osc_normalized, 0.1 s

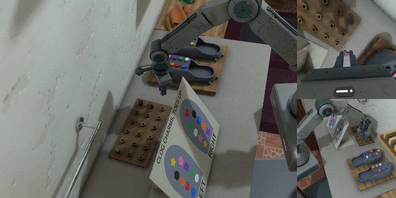R 612 -149 88, 0 0 -100, 33 -94 0, 18. Base. Camera 564 863 1272, 7 -63 -77, -100 -1 -8

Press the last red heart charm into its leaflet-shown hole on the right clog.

[-0.014, -0.124, 0.047, 0.000, -0.002, 0.013, 0.71, 0.000, 0.000, 0.000]
